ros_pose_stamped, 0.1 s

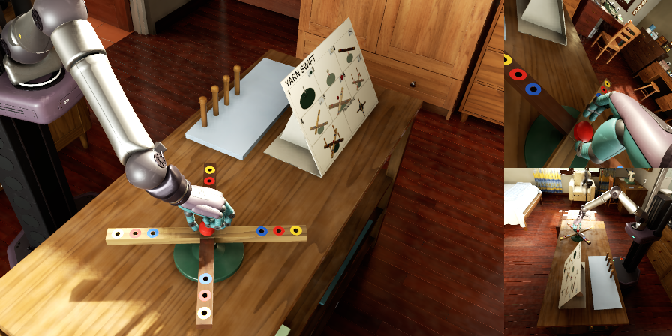R 638 -253 110, 0 -1 -100, 87 50 0, 43, tips 15 18 125, 24 76 126, 6 76 126, -10 41 66, -21 39 60. Camera 929 -912 979, -20 69 -69, 96 29 2
pose: {position: {x: 0.6384, y: -0.2528, z: 0.1101}, orientation: {x: 0.500, y: 0.866, z: -0.003, w: 0.004}}
gripper: {position: 0.0435}
thumb: {thumb_x: 0.0152, thumb_y: 0.0178, thumb_z: 0.1246}
index: {index_x: 0.0240, index_y: 0.0762, index_z: 0.1257}
middle: {middle_x: 0.0065, middle_y: 0.0764, middle_z: 0.1258}
ring: {ring_x: -0.0098, ring_y: 0.0406, ring_z: 0.0657}
little: {little_x: -0.0214, little_y: 0.0387, little_z: 0.0597}

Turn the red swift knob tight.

pose: {position: {x: 0.6359, y: -0.2550, z: 0.1066}, orientation: {x: 0.242, y: 0.970, z: 0.001, w: 0.000}}
gripper: {position: 0.0434}
thumb: {thumb_x: 0.0153, thumb_y: 0.0179, thumb_z: 0.1246}
index: {index_x: 0.0240, index_y: 0.0768, index_z: 0.1257}
middle: {middle_x: 0.0065, middle_y: 0.0762, middle_z: 0.1258}
ring: {ring_x: -0.0099, ring_y: 0.0406, ring_z: 0.0653}
little: {little_x: -0.0210, little_y: 0.0392, little_z: 0.0594}
